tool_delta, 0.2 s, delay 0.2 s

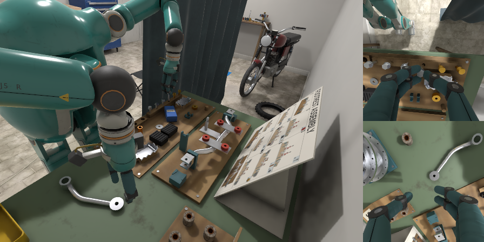R -92 377 274, 0 100 1, -51 -1 86, 43, tips 0 -31 146, 12 29 146, -12 29 147. L -16 423 847, -3 100 -5, 55 6 83, 3, tips 0 8 145, 12 -13 147, -12 -11 146. Base. Camera 1346, 5 57 82, 100 -9 0

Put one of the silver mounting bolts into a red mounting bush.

R500500500500500500501t500500500i500500500m500500500 L438485474501500499497t500494497i500506498m500504499
